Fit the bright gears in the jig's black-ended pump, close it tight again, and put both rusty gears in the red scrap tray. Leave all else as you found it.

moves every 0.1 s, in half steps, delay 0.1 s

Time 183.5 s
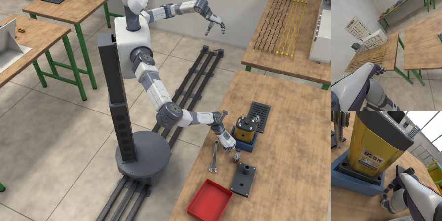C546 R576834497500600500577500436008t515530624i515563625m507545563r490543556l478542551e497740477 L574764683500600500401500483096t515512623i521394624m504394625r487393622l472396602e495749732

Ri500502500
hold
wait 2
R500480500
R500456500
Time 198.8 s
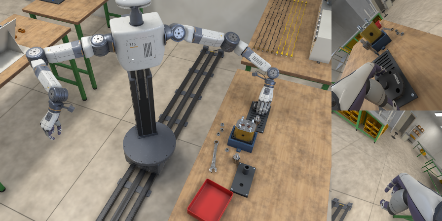C546 R351784486500600500443500418012t515528624i515566625m506543574r490540566l478539560e319729576 L638830575500600500541500591096t515510624i521401626m504396626r487395622l472399604e590752638

L483402475
L475396461
L468400451
L466404445i500496499
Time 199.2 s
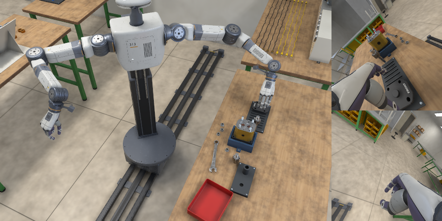C546 R351784486500600500443500418012t515528624i515566625m506543574r490540566l478539560e319729576 L636812570500600500541500591096t515510623i521401626m504396626r487395622l472399604e592741644

L464406440
L460414433
L452428424e503508473
L446448414
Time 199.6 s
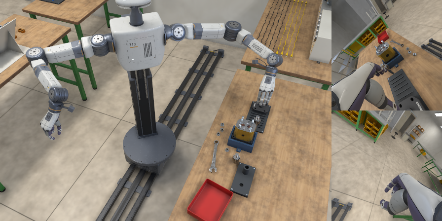C546 R351784486500600500443500418012t515528624i515566625m506543574r490540566l478539560e319729576 L628793559500600500541500591096t515510623i521397625m504396626r487395622l472398604e592737643

L442466407
L439484404
L439494401
L438500400
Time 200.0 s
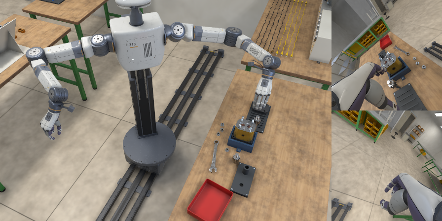C546 R351784486500600500443500418012t515528624i515566625m506543574r490540566l478539560e319729576 L617786541500600500541500591096t515510623i521397625m504396626r487395622l472398604e592742633

L439502401
L440510403
L444520410
L459530435
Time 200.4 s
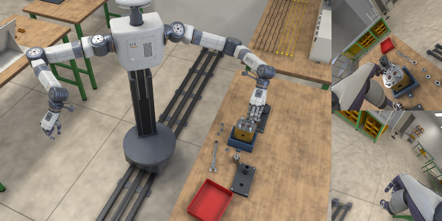C546 R351784486500600500443500418012t515528624i515566625m506543574r490540566l478539560e319729576 L605786521500600500541500591096t515510623i521397625m504396626r487395622l472398604e590749617

L475534461
L489530485
L496522496e499502499
hold
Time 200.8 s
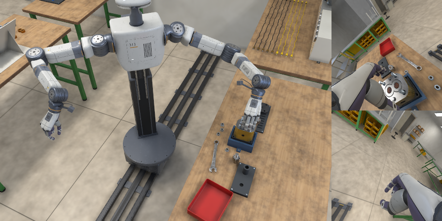C546 R351784486500600500443500418012t515528624i515566625m506543574r490540566l478539560e319729576 L599792512500600500541500591096t515510623i521397625m504396626r487395622l472398604e587753609

hold
hold
hold
L500500500
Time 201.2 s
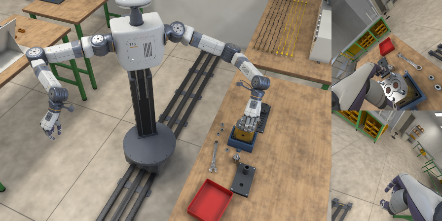C546 R351784486500600500443500418012t515528624i515566625m506543574r490540566l478539560e319729576 L599793512500600500541500591096t515510623i521397625m504396626r487395622l472398604e587753610

hold
hold
L500514500
L500530500
L500542500
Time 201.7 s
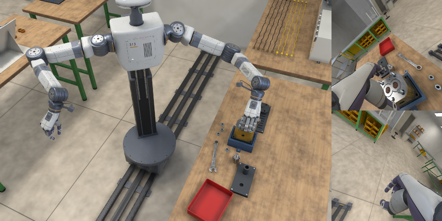C546 R351784486500600500443500418012t515528624i515566625m506543574r490540566l478539560e319729576 L599795512500600500541500591096t515510623i521397625m504396626r487395622l472398604e587753610

L500546500
L500542500500498500500
L500532500
L500518500
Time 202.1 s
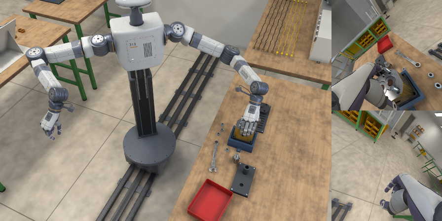C546 R351784486500600500443500418012t515528624i515566625m506543574r490540566l478539560e319729576 L599802512500600500541500591096t515510623i521397625m504396626r487395622l472398604e586756610

hold
hold
Lt500492501i500504501m500505500r500506500l500505503
Lt500485501i500511501m500511500r500512500l500510505
Lt500486501i500511500m500511500r500512500l500511504
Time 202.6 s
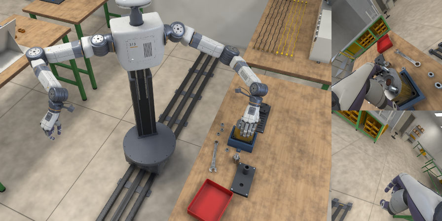C546 R351784486500600500443500418012t515528624i515566625m506543574r490540566l478539560e319729576 L599805512500600500540500592096t515509624i521397625m504397626r487396622l472399604e586757610

Lt500499500i500498500m500511500r500512500l500504502
Lt500491501i500500501m500501500r500501500l500498499
Lt501469498i500513501m500504499r500503500
Lt503449492i499526500m500509499r500505500
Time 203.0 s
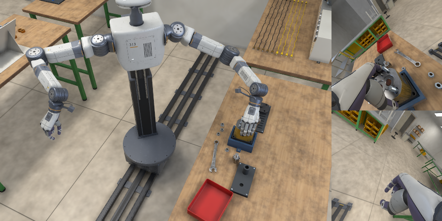C546 R351784486500600500443500418012t515528624i515566625m506543574r490540566l478539560e319729576 L599805511500600500540500592082t515501624i521402626m504407626r487408622l472408608e586757610

Lt503446489i499525500m500514499r501508500
L499498499500500500500t503446487i500526499m500516498l500502501
hold
hold
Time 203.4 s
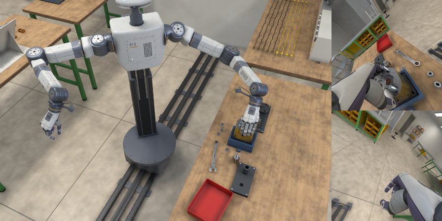C546 R351784486500600500443500418012t515528624i515566625m506543574r490540566l478539560e319729576 L599805512500600500540500591076t516497625i521406626m504406625r488406621l472407608e586757610

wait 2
L499490499
L499480499
L499468499
L499452499
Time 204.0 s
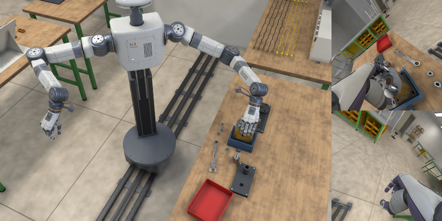C546 R351784486500600500443500418012t515528624i515566625m506543574r490540566l478539560e319729576 L599805512500600501540499591076t516497625i521406626m504406625r488406621l472407608e586757610

L497436500
L497420500
L497420500
L499422499
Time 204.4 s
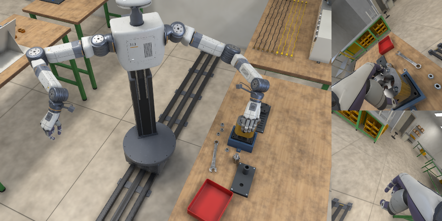C546 R351783486500600500443500418012t515528624i515566625m506543574r490540566l478539560e319729576 L599796512500600500540500592076t516497625i521406626m504406625r488406621l472407608e587754610

L497428500
L497426500
L497426500t502447487m500517499r500509501l502500500
L501428504
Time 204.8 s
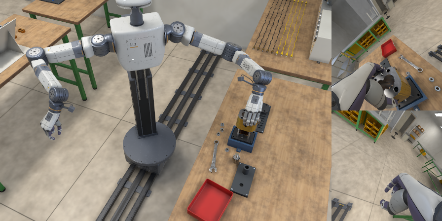C546 R351783486500600500443500418012t515528624i515566625m506543574r490540566l478539560e319729576 L599783512500600500540500591076t516497625i521406626m504406625r488406621l472407608e588749609

L515444525e509476516
L533462551t501448487r500509500l500502501e515476540
L551484576
L560498589
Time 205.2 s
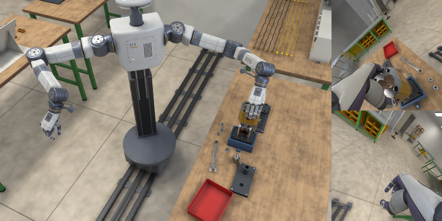C546 R351784486500600501443500418012t515528624i515566625m506543574r490540566l478539560e319729576 L602773515500600500540500592076t516496625i521406626m504406625r487406622l473407608e589745611

L561512593
L560518589500502500500
L555532580
L549548574
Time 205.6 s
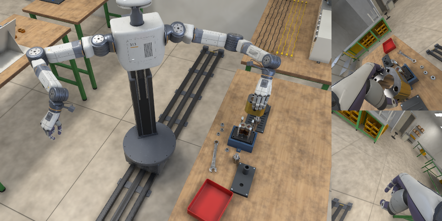C546 R352783486500600500443500418012t515528624i515566625m506543574r490540566l478539560e319729576 L613775531500600500540500592076t516496625i521406626m504406625r487406622l472407608e592743625

L541566565
L536576557
L529586547
L525588539
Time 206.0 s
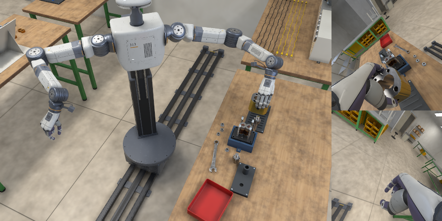C546 R351783486500600500443500418012t515528624i515566625m506543574r490540566l478539560e319729576 L623789546500600500541500591076t516496625i521406626m504406625r487406621l472407608e592742635

L521586535
L517576528t500448487i499527499m501517498r501509500
L512562522e497520494
L505550512e498514491
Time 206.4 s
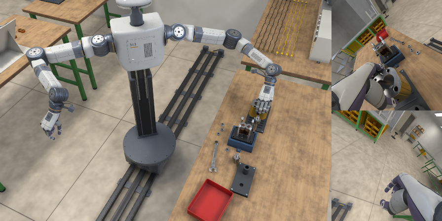C546 R351784486500600500443500418012t515528624i515566625m506543574r490540566l478539560e319730576 L629808553500600500541500591076t516496624i521406626m504406625r487406621l472407608e592747636

L501536507
L497526503
L496510501
L497504500t499459493i500520500m501513499r501507500
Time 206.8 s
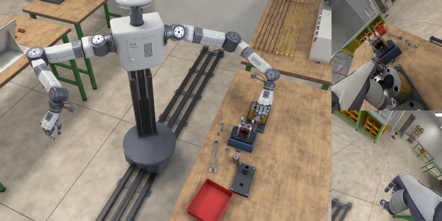C546 R352783486500600500443500418012t515528624i515566625m506543574r490540566l478539560e319729576 L630818555500600500541500591076t516497624i520406626m504406625r487406621l472407608e591750634

Lt499486500i500507501m500504500r500502500l500501500
Lt500501500i500499500m500499500r500499500l500499500
Lt500503500i500497500m500497500r500497500l500497499
Lt500504500i500495500m500495500r500495500l500495498
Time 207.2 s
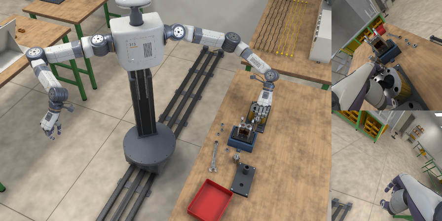C546 R351784486500600500443500418012t515528624i515566625m506543574r490540566l478539560e319729576 L629818554500600500541500591079t516499624i521405626m504405625r488405621l472408608e591750634

Lt500514498i500493500m500488500r500491500l500489494
Lt499511499i500493499m500491500l500492496
Lt499506500i500492498m500497500
hold
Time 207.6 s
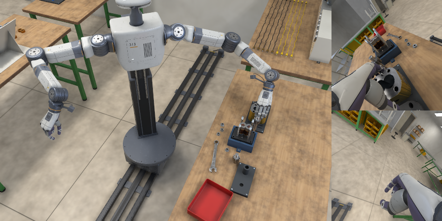C546 R351784486500600500443500418012t515528624i515566625m506543574r490540566l478539560e319729576 L629818554500600500541500591096t516511623i521396625m504394625r487396621l472400604e591750634

Lt500498501i500499500m500502500
L499496501i500501500
L499474501
L500450500i500502501
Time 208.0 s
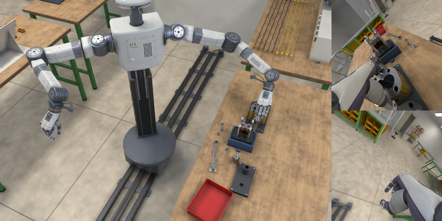C546 R351784486500600500443500418012t515528624i515566625m506543574r490540566l478539560e319729576 L629818555500600500541500591096t515511624i521394624m504396625r487396621l472397603e591750634

L500438500i500502501
L500442500
L500462500
hold
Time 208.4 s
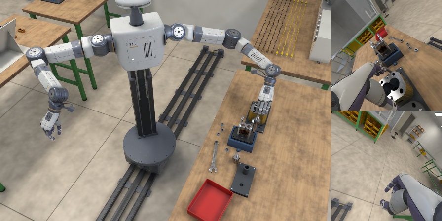C546 R351784486500600500443500418012t515528624i515566625m506543574r490540566l478539560e319729576 L629808555500600500541500591096t515510624i521396625m504396625r487396621l472397603e592746637

hold
hold
Lm500501500
Lt500501500i499499500m500515499r500508501l500502501
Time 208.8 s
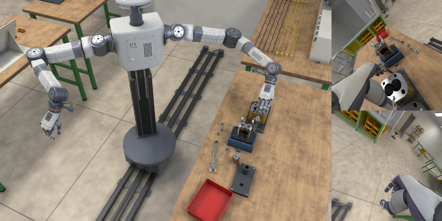C546 R351784486500600500443500418012t515528624i515566625m506543574r490540566l478539560e319729576 L629806555500600500541500591096t515510624i521396625m504396625r487396621l472397603e592745637

Lt500502499i496499499m500540487r500532496l502520506
Li495498499m501553464r502559472l505550497
Lt500501500m502540454r503551449l507559470
Lm502517466r503526456l505537453
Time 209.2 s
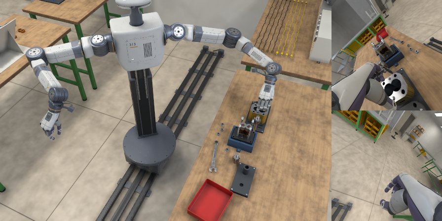C546 R351784486500600500443500418012t515528624i515566625m506543574r490540566l478539560e319729576 L629806555500600500541500591079t515512623i517398625m505439609r487434614l474424609e592745637

Lm501504485l502511465
Lm500501495l500499484
Lr500500498
L497490494t500489501i499511501r500499496l500500497
